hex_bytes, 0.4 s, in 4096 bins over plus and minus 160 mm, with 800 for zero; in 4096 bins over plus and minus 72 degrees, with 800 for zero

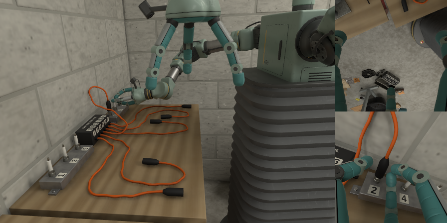R -263 313 1071, -98 17 11, 13 12 98, 22, tips 0 -41 146, 8 4 148, -7 4 146. L 41 79 404, 0 100 0, -2 0 100, 142, tips 0 82 147, 71 -41 147, -71 -41 147. Base. Camera 425, -1 34 94, 100 4 0

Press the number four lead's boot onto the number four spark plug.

7D13274827AC61A7FED8C8008008008008008008008008007F98097FA800800800000800800800800800800800800800800800800
